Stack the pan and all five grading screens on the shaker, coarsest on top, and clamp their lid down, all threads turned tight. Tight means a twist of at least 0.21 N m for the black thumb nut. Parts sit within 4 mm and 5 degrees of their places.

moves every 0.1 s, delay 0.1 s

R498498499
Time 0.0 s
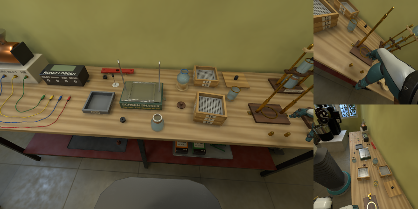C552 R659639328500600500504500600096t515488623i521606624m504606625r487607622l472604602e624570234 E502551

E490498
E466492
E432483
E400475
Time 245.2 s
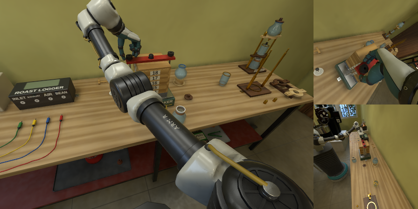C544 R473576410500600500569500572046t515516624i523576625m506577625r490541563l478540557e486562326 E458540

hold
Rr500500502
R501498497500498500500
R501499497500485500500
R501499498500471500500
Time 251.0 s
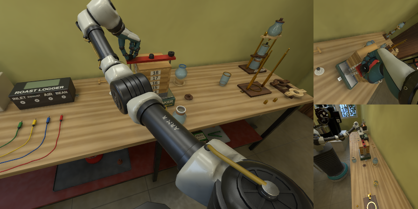C544 R473576410500600501568500573019t507528623i525561624m504564625r490543556l478542551e487563325 E458540

Rt520536484
hold
R500498498500500500500
Ri495485494
hold
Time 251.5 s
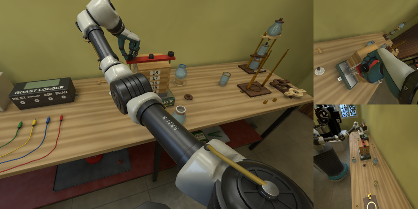C544 R472576410500600501568499574020t511528623i525561625m504565625r490543556l478542551e486564325 E458540

Rt518536483
R500498498500500500500
hold
hold
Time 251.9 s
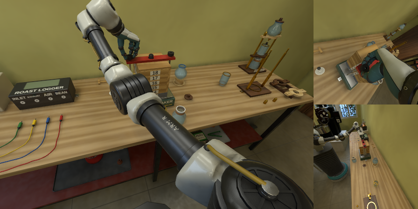C544 R472576410500600501566499575021t513528623i524562625m504565625r490543556l478542551e486564325 E458540

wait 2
Rt509519494i498492497m501489496
Rt499500500i500499500m500499500
Rt500498500i500502500m500502500
Rt500496500i500504500m500504500
Rt502491500i500511500m500510499r500499502l500499501
Rt503487500i500517500m501515499r501497503l501497503
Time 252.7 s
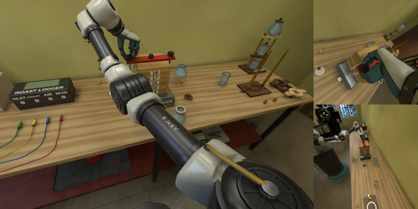C544 R472576410500600501567499574026t512525624i524564625m504568626r490543556l478542551e486564325 E458540

Rt502491500i499514500m502510499r500498506l501498505
Ri499506500m502504500r500499504
Rt500500501r500500503l500500502
Rr500500502l500501503
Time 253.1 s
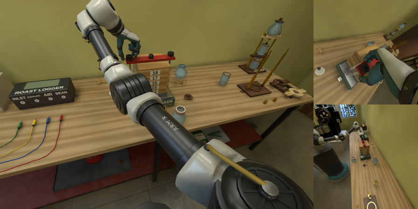C544 R472576410500600501567499574051t515514624i524580625m505580625r490540561l479539555e486563325 E458540

R501494498500502500500r500500502
R503486498499503500500t500501500r500500502
R504480497499501500500r500500502l500500501
R503480497501498499500r500500502
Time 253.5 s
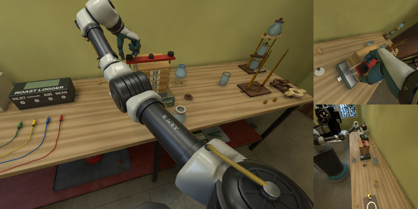C544 R472574410500600500569500573050t515514625i524579625m506579625r490540564l478540558e486561325 E458540

R501482496502494499500r500500502l500499501
R500483494503490499500
R502484490503487499500l501500501
R503486487503485498500l501500501
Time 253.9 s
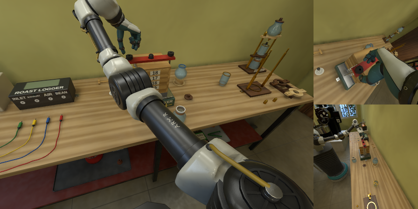C544 R473567409501600502563498578049t515515624i524579625m506579625r490540566l478539559e486560326 E458540

R504486485504483498500
R504488482504483498500
R505490480504484498500
R505492481504486498500
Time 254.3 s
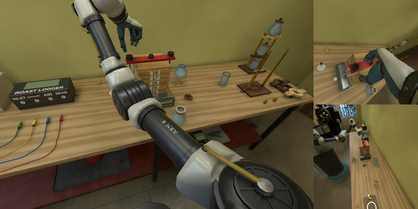C544 R474562404502600508543492590049t515515624i524579625m506579625r490540566l479539560e487570325 E458540

R505492481504486498500
R505492480503485498500
R506492479503486498500
R506492481502489499500
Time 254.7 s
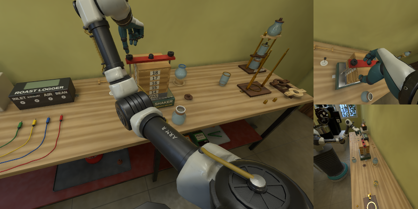C544 R477560396503599514523485596049t515515624i524579625m506579625r490540566l479539560e488579323 E458540

R505493483501493499500
R504493484501496500500
R502494487
R501496493500500500500
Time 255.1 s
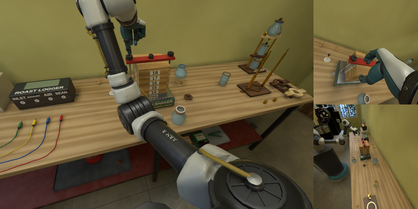C544 R479557390502598517511483598049t515515624i524579625m506579625r490540566l479539560e489582322 E458540

hold
hold
hold
hold
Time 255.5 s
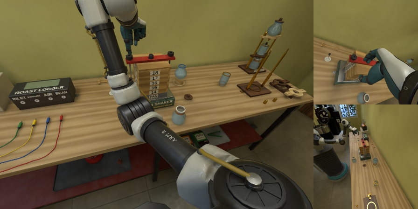C544 R479557388502598517511483598049t515515624i524579625m506579625r490540566l479539560e489582322 E458540

hold
hold
R500498498
hold
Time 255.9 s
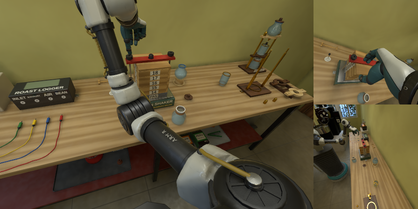C544 R479557388502598517511483598049t515515624i524579625m506579625r490540566l479539560e489582322 E458540

hold
hold
hold
hold
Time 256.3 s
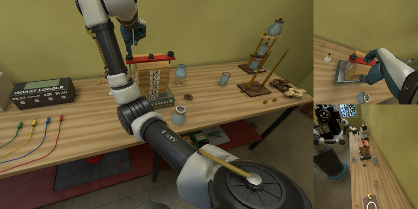C544 R479557388502598517511483598049t515515624i524579625m506579625r490540566l479539560e489582322 E458540

done
